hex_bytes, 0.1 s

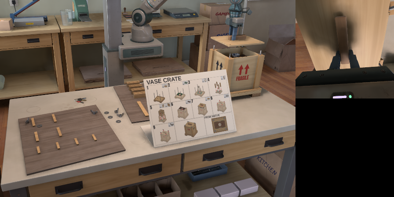R 499 455 1769, 0 100 -1, 32 -1 -95, 22. Base. Camera 776, 1 44 90, 100 -1 0

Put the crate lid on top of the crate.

7A48A681B800800800FFF800800800
